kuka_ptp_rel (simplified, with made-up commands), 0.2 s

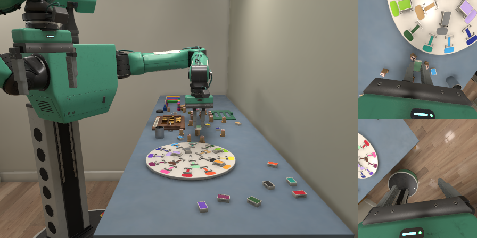R joints 146 66 -123 116 -63 99 -135, 451 -362 310, 0 0 -100, 0 -100 0, 110. L joints 97 51 -102 115 91 -82 7, 521 230 82, 0 0 -100, -83 -56 0, 19. Torso joints 572. Base. Camera 1021 -722 387, -51 82 -25, 85 53 -1

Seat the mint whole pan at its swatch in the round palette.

R: PTP_REL {A1 0.09, A2 -0.08, A3 0.06, A4 -0.09, A5 0.12, A6 0.11, A7 0.00}
L: PTP_REL {A1 -0.31, A2 -8.19, A3 0.51, A4 -5.10, A5 1.05, A6 0.47, A7 4.39}
L: GRIP(12.6)
SET_torso({t1 -1.3})
